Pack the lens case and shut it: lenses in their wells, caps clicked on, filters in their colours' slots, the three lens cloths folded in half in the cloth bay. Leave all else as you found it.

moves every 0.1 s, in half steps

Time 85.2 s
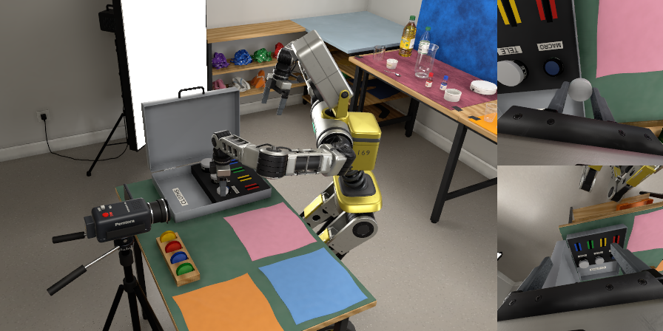C533 R529714693477597488547500412110e565676767 L482760614500600500512500401041e520690554

L512502567
L508510546503502500500
L504516528
L503518520
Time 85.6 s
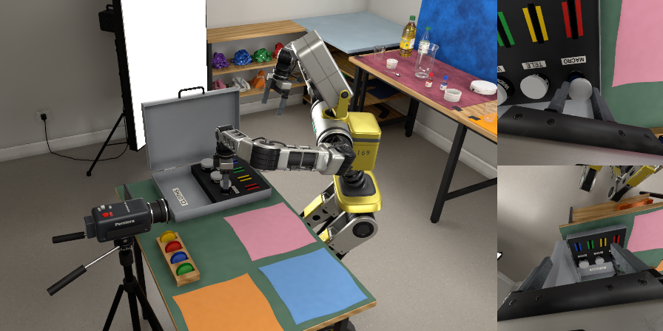C533 R529714693477597488547500412110e565676767 L484762625500600501511501401041e516690562

L500520513
L498520509
L498512503
L500504500
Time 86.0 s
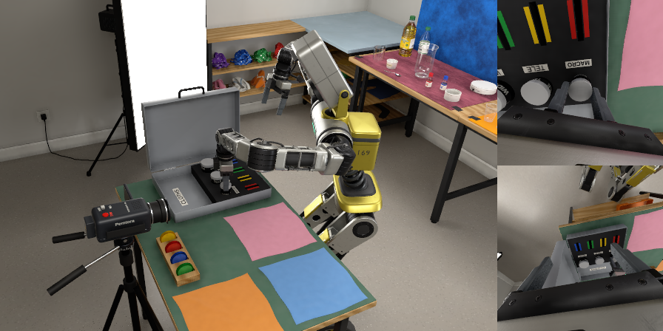C533 R529714693477597488547500412110e565676767 L484766627500600501511501401041e514692564

hold
hold
hold
L500504500497500500500
L500508500
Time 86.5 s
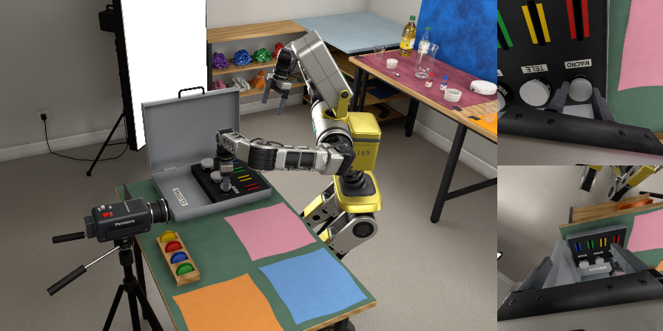C533 R529714693477597488547500412110e565676767 L484766627500600500511500401041e514692564

L500512500
L500510500
L500510500
L500510500
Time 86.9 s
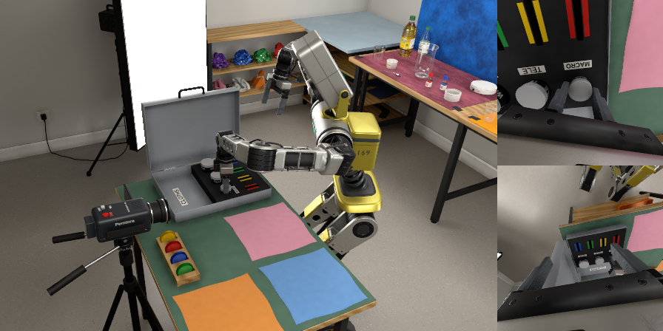C533 R529714693477597488547500412110e565676767 L485769627500600500511500401041e514693564

L500510500
L500510500
L500514500
L500518500
L500522500
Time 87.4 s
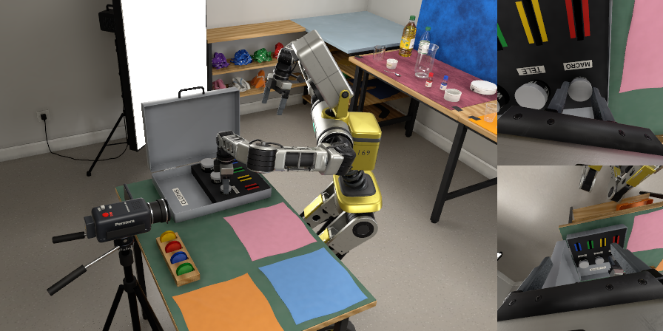C533 R529714693477597488547500412110e565676767 L484769627499600500511500401042e514694565

L501524498
L501522498
hold
hold
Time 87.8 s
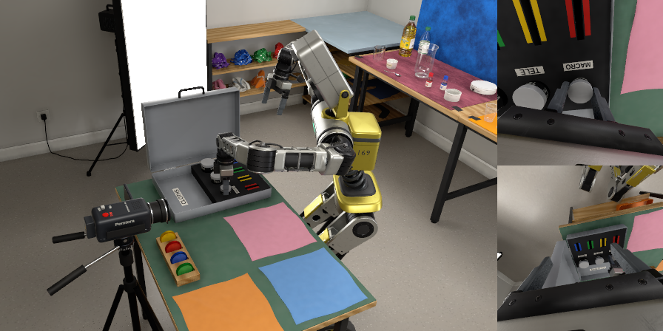C533 R529714693477597488547500412110e565676767 L484770627499600500511500401041e513695565

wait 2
L501510498
L501506498
L501500498
L501496498
L500492500
L502488501
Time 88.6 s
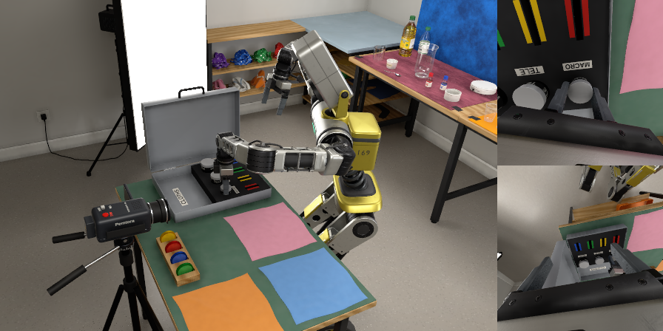C533 R529714693477597488547500412110e565676767 L484770627500600500511500401041e514694564

hold
L500496500
hold
hold
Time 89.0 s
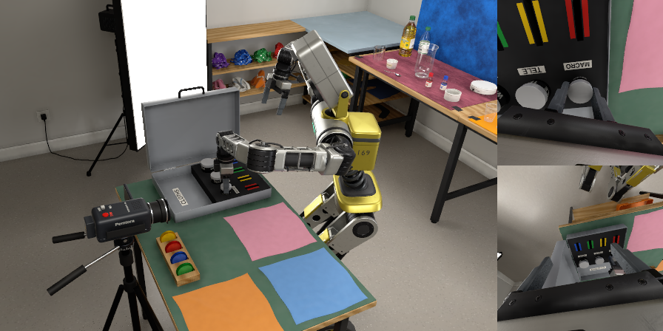C533 R529714693477597488547500412110e565676767 L485768627500600500511500401041e514694564

hold
L500506500
L500510500500502500500
L500510500
L500510500
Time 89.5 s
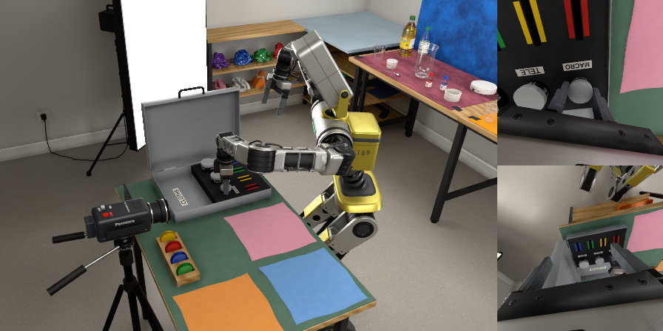C533 R529714693477597488547500412110e565676767 L484770627500600500510500400041e513694564

hold
hold
hold
L500502500501500498511
hold
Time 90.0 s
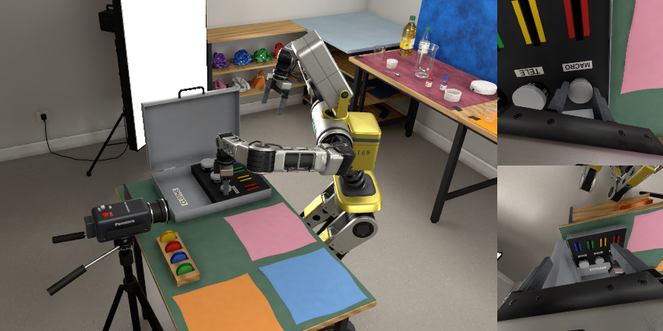C533 R529714693477597488547500412110e565676767 L484770627500600500510500400048e513695564

L500500500
hold
hold
hold
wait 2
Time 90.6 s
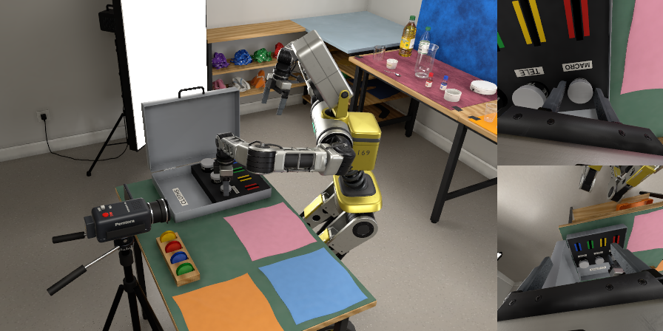C533 R529714693477597488547500412110e565676767 L485770627500600500510500400052e513695564

L500488500
L500478500
L500472500
L500474500
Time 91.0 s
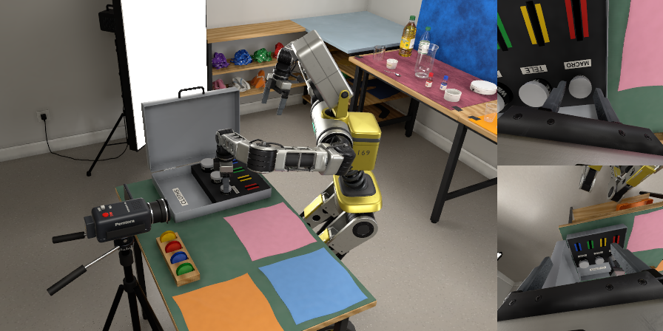C533 R529714693477597488547500412110e565676767 L484766627500600500510500400052e514693564

L500484500
hold
hold
L500500500500500500462
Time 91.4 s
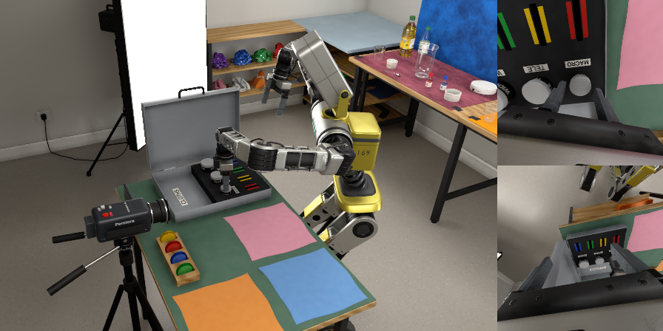C533 R529714693477597488547500412110e565676767 L485764627500600500510500400052e514692564

hold
hold
hold
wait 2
L500506500
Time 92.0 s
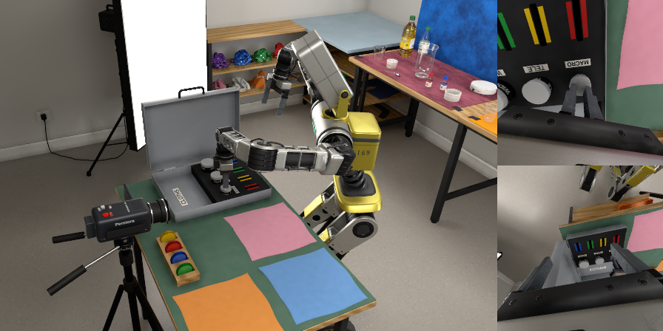C533 R529714693477597488547500412110e565676767 L485764627500600500510500400014e514692564

L500512500e499498504
L500514500
L500512500
L500514500
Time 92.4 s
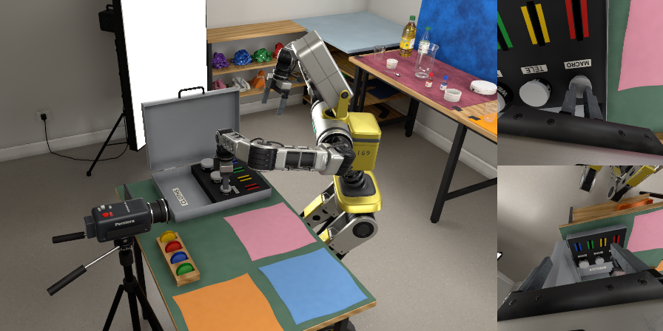C533 R529714693477597488547500412110e565676767 L484766627500600500510500400014e514692564

L500518500
L501524498
L501530498
L503532500
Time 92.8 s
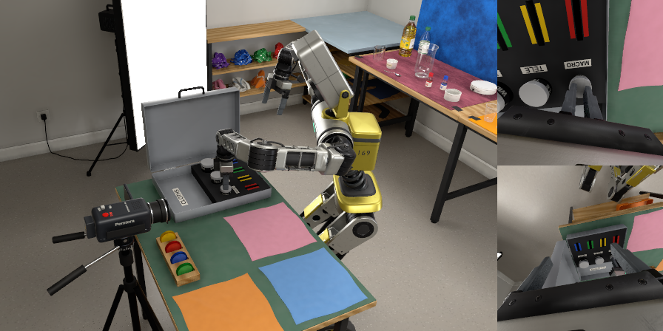C533 R529714693477597488547500412110e565676767 L484766627499600500510500400014e514693564

L503536500
L503538500
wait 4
L502532501
L503524500
L503516500
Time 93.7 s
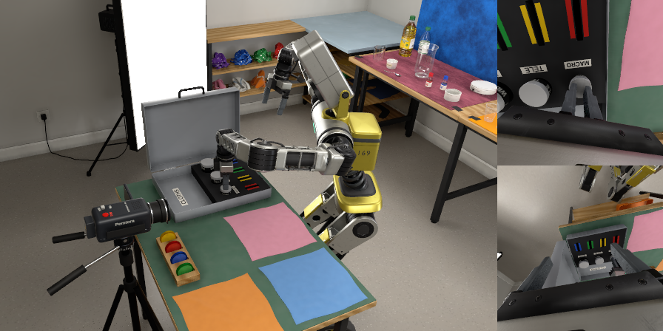C533 R529714693477597488547500412110e565676767 L484766627500600500510500400014e514693564

L503506500
L502498501
L502492501
L500492500
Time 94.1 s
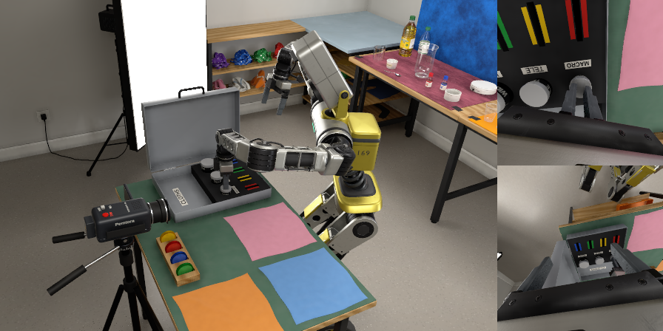C533 R529714693477597488547500412110e565676767 L485766627500600500510500400014e514692564

hold
hold
hold
L500500500500500500538
hold
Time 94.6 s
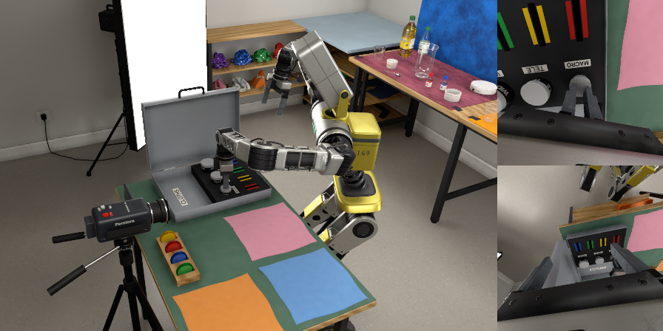C533 R529714693477597488547500412110e565676767 L485765627500600500510500400018e514692564

hold
hold
hold
hold
L500508500
